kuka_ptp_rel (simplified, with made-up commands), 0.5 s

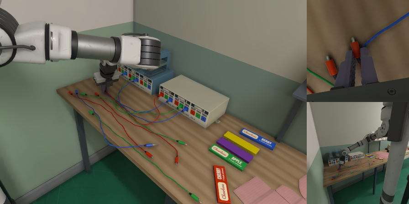R joints 26 80 -116 100 73 -45 4, 683 269 18, 9 35 -93, 97 -23 0, 10. Torso joints 680. Base. Camera 152 -550 631, 61 55 -58, 70 -71 6

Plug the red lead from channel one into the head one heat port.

PTP_REL {A1 0.39, A2 1.99, A3 2.53, A4 2.25, A5 0.58, A6 -2.69, A7 3.40}
GRIP(0.0)
